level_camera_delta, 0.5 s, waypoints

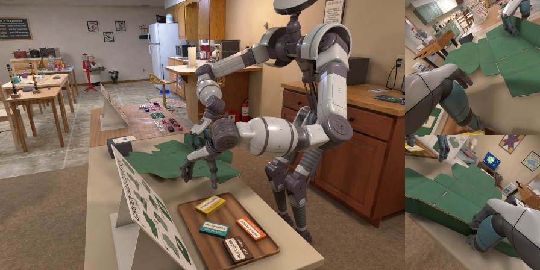R -25 562 1312, -1 100 0, -83 -1 -55, 0, tips 23 42 153, 33 59 153, 7 62 154. L -17 527 914, 0 100 0, 84 0 -54, 100, tips 21 2 153, 30 -118 154, 6 -118 154. Base. Camera 586, -1 35 94, 100 2 0

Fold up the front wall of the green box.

R465507551500482500500t502528490i495486493m500491495 L500502499500500500501t501500500i500500500m500500501 B500500500
